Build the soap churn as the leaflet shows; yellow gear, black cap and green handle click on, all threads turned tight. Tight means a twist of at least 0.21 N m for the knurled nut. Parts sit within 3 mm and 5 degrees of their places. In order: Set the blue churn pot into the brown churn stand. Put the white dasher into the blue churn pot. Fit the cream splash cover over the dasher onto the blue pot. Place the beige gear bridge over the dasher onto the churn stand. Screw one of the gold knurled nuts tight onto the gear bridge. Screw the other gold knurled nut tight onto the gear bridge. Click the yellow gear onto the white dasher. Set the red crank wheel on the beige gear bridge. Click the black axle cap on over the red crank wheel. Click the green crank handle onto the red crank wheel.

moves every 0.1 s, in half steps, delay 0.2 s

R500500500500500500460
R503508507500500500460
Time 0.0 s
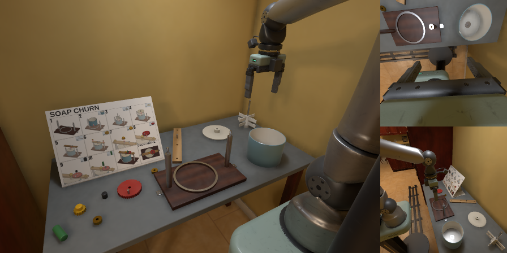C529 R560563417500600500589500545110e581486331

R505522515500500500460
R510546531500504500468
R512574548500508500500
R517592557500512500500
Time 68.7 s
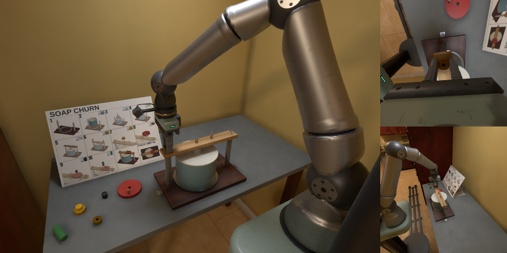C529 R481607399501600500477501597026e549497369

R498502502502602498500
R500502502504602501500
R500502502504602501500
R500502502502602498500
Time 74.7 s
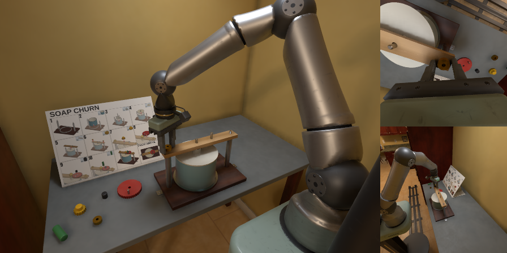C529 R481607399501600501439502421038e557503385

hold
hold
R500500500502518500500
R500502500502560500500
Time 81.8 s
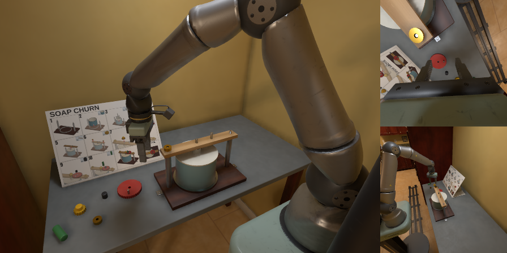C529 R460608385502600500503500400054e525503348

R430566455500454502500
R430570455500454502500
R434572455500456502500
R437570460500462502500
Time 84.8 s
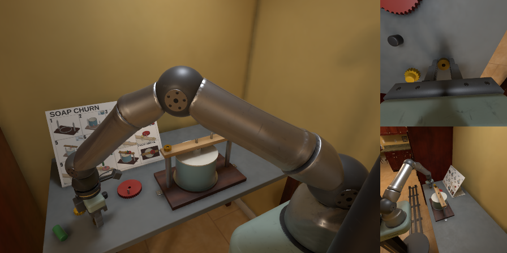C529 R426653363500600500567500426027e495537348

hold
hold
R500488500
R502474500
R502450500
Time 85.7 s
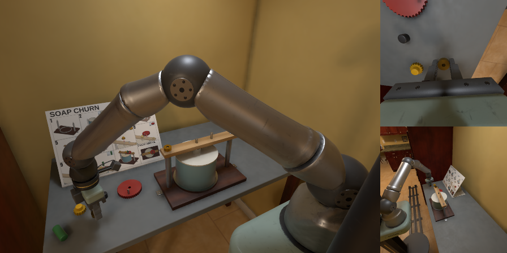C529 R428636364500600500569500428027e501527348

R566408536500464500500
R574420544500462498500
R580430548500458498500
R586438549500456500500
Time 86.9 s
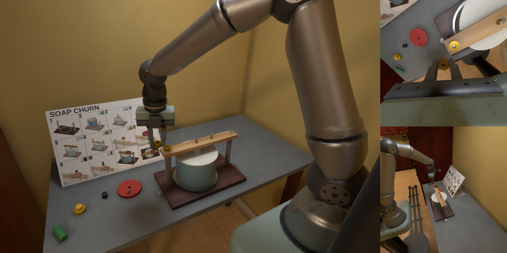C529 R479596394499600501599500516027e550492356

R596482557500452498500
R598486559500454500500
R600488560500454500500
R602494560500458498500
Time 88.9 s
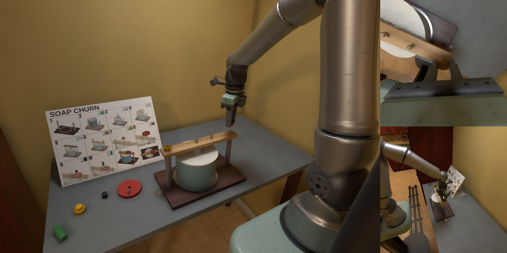C529 R540599430500600501555500584027e568490360

R502510498
R504510499500500502500
R502510498
R500512498
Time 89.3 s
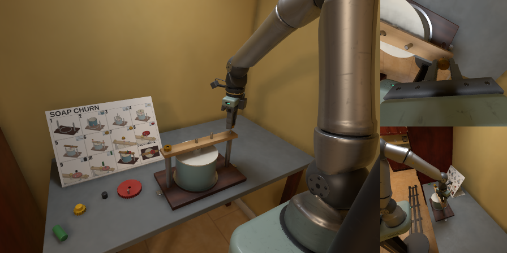C529 R541601430499600500555500584027e568490361

R500510500
R500508500
R500508500
R500508500
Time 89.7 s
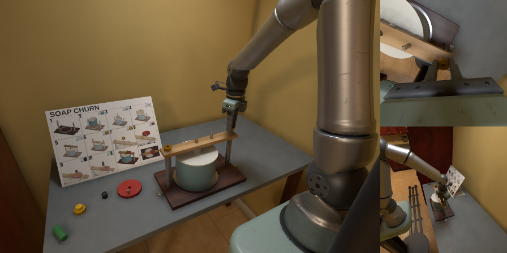C529 R541603430499600500555501584027e568490362

R500510500
R500510500
R500508500
R500508498
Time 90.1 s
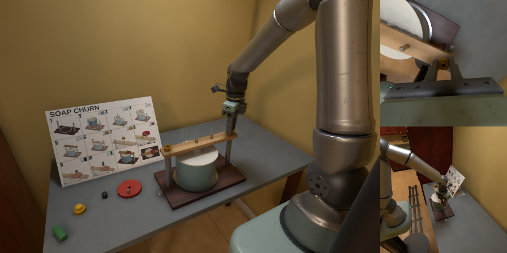C529 R541606430499600500555500584027e567491364

R500506500
R500500500
hold
hold
hold
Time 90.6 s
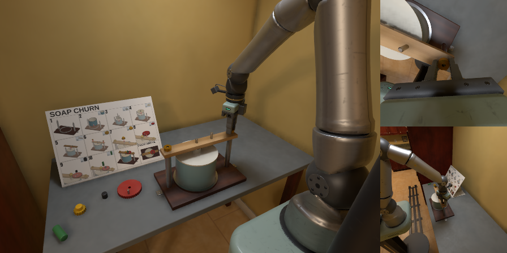C529 R541606430499600500555501584027e567491364

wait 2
R500500500498544500500
R500500500498590500500
R500500500498604500500
R500500500498604500500
R498500498498606500500
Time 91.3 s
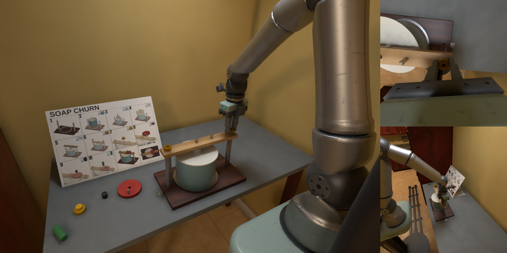C529 R541606430499600500590501544027e566491363

R498500498498606500500
R498500498498604502500
R498500500498606502500
R498500500498606500500
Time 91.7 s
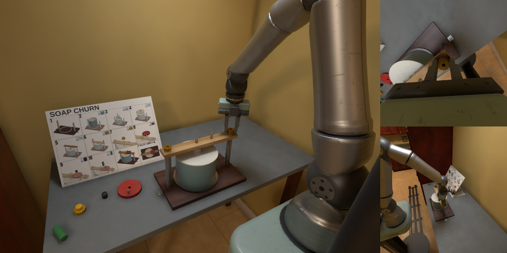C529 R541606430499600500594501465027e563491362

R498500500498606500500
R498500500498606500500
R498500500498604500500
R498500500498604500500
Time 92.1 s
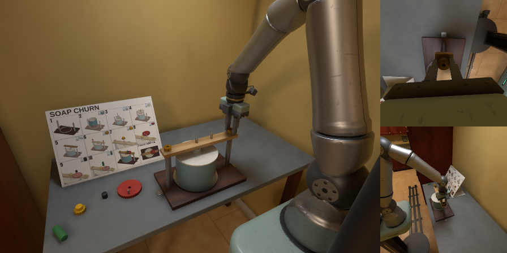C529 R541606430499600500538500407027e561491362

R498500500498606500500
R498500500498606500500
R498500500496606499500
R498500500496606499500
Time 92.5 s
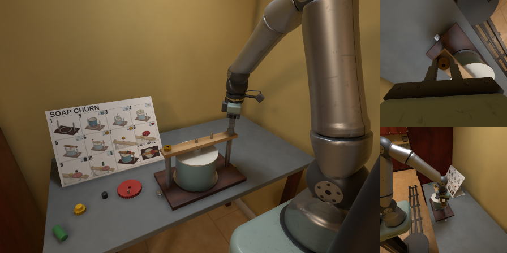C529 R541606430499600500459500409027e558491360

R498500500498598500500
R498500500498560500500
hold
hold
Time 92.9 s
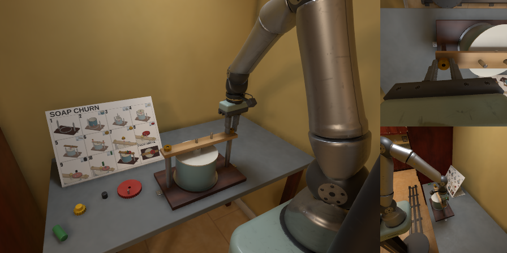C529 R541606430499600499411499454027e555492360

hold
R498500502500500500511
hold
hold
hold
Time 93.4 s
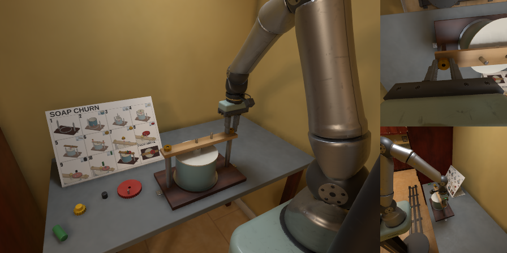C529 R541606430500600500411500455038e555492360

R500500498500476502500
R500500498502434502500
R502500500502408500500
R500500500500400500500
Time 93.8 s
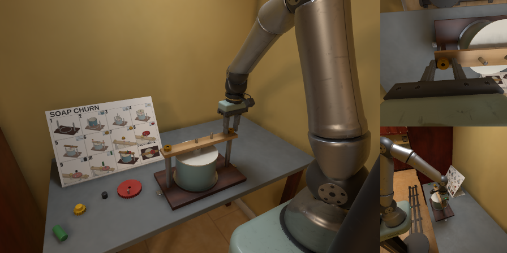C529 R541606430499600499419499442038e556492360

R500500500500398500500
R502500500502398500500
R500500500502398500500
R500500500500398500500
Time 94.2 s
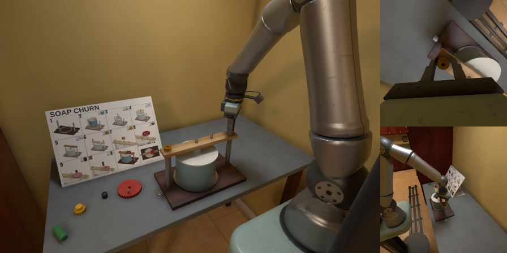C529 R541606430499600500482499402038e559491361

R500500500500398500500
R500500500500400502500
R500500500500400500500
R500500502502398500500
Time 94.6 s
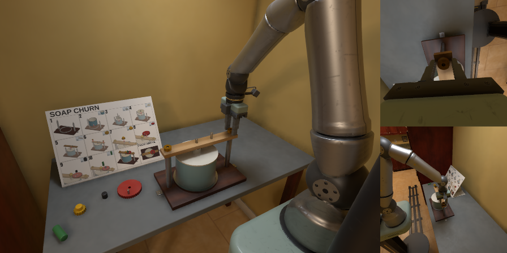C529 R541606430499600500557500418038e562491362

R500500500502398500500
R500500500500398500500
R500500500500398500500
R500500500500398500500
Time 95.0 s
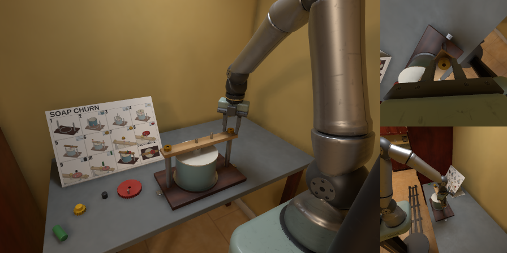C529 R541606430499600500598501482038e564491363

R500500500500398500500
R500500500500400502500
R500500500500398502500
R500500500502398500500
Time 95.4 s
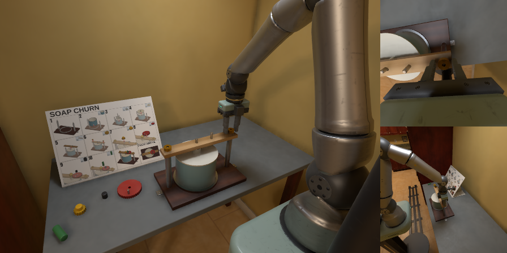C529 R541606430499600499582501557038e566491364

R500500500502398500500
R500500500502398500500
R500500500502400500500
R500500500500400500500
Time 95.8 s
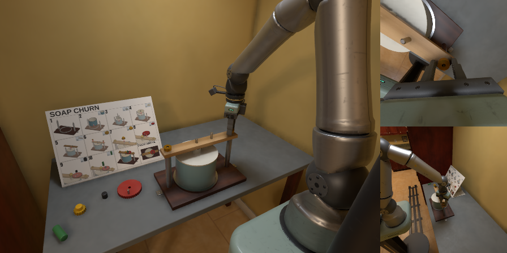C529 R541606430499600500518501598038e569491365

R500500500500398500500
R500500500500398500500
R500500500502400500500
R500500500502400500500
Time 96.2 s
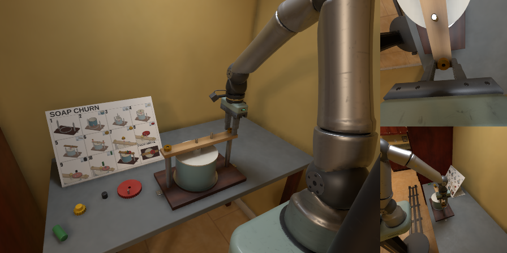C529 R541606430499600499443500582038e571491366

R500500500500398500500
R500500500500398500500
R500500500500422502500
R500500500500464502500
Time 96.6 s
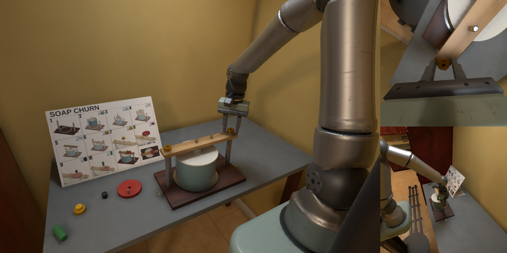C529 R541606430500600500402500518038e574491367

R500500500500492500500
hold
R500500500500500500462
hold
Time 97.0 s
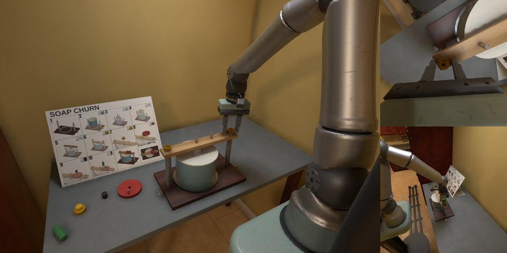C529 R541606430499600499400499492038e574491367

hold
hold
R498500500500526500500
R498500500500568500500
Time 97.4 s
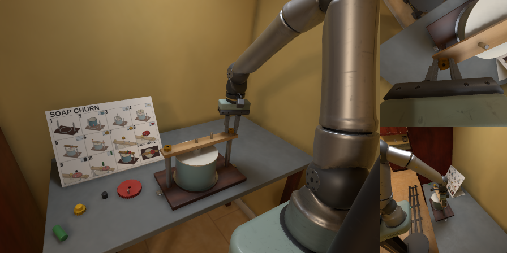C529 R541606430499600499400499492025e574491367

R498502500500596500500
R498502500500604500500
R498502500498606500500
R498502500498608500500
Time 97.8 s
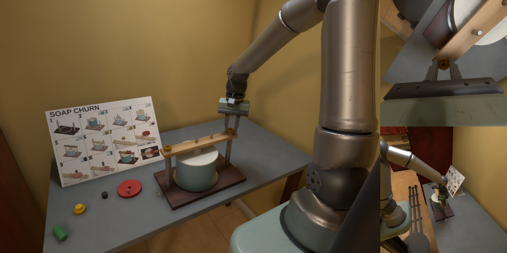C529 R541606430499600500411499545025e572491366

R498502500498608500500
R498502500498606500500
R498502500498606500500
R498502500498606500500
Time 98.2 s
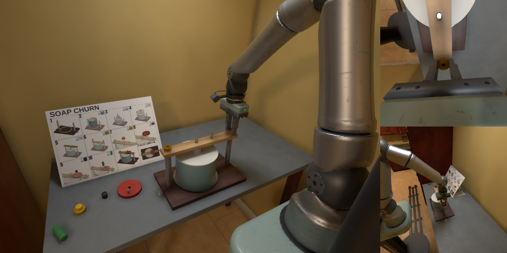C529 R541606430499600500472499596025e570491365

R498502500498606500500
R498502500498606502500
R498502500498608502500
R498502500496608501500
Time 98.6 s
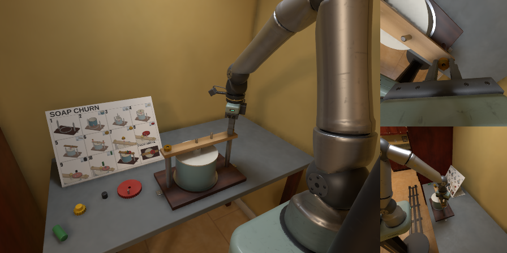C529 R541606430500600501550500587025e567491364

R498502500498606502500
R498502500498606502500
R498502500498606502500
R498502500498606502500
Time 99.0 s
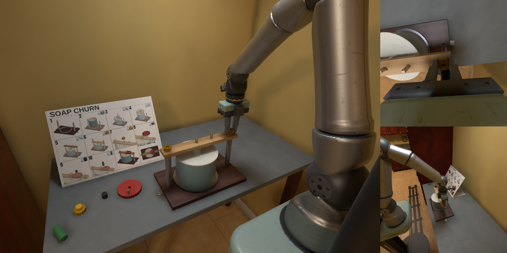C529 R541606430500600500598500522025e565491363

R498502500498606502500
R498502500500606502500
R498502500500604500500
R498502500498606502500
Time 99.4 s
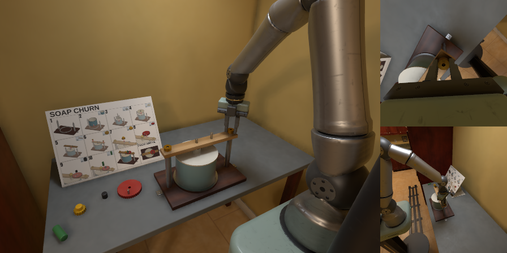C529 R541606430500600500583500444025e562491362

R498502500500606502500
R498502500498606500500
R498502500498606500500
R498502500498606500500
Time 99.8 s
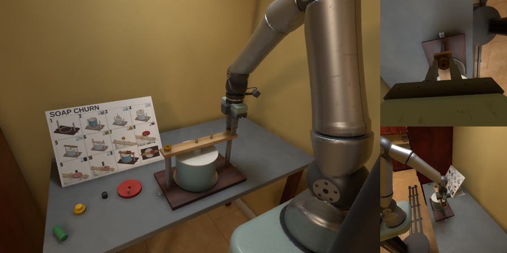C529 R541606430499600500516500401025e559491361

R498502500498582500500
R498502500498538500500
hold
hold
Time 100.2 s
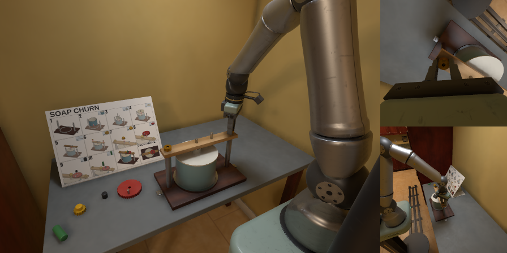C529 R541606430499600500451500413025e557492360

R498502500498500500513
hold
hold
hold
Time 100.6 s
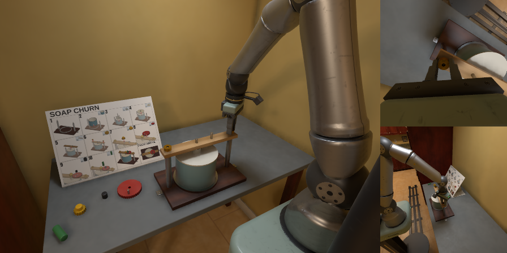C529 R541606430500600500450500414038e557492361

R502498500500492502500
R500500500500456502500
R500500500502418500500
R500500500502400500500
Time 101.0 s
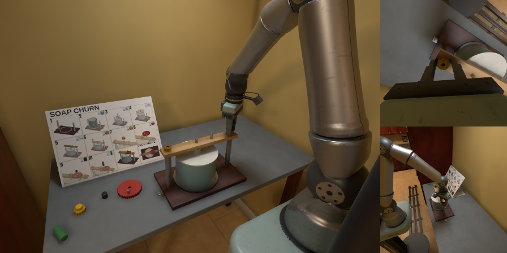C529 R541606430499600499456499410038e558492361

R502500500500398500500
R500500500500398500500
R500500500500400500500
R500500500502398500500
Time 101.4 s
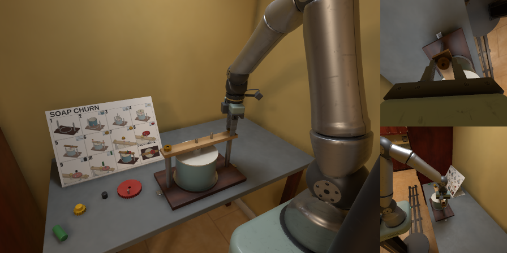C529 R541607430499600499530500404038e561491362

R500500500502398500500
R500500498500398500500
R500500500500398500500
R500500502500398500500
